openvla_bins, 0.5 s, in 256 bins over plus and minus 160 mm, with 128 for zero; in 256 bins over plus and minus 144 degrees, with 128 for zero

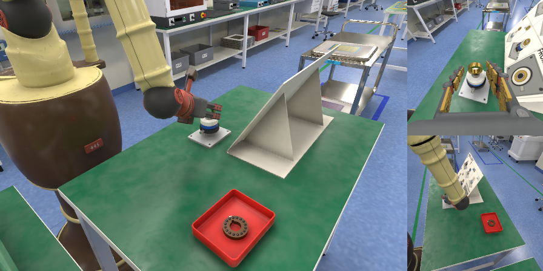R 11 -80 811, 35 -2 93, 92 20 -35, 60. Camera 486, -3 -84 -55

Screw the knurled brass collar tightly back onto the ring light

129 123 128 111 124 134 116
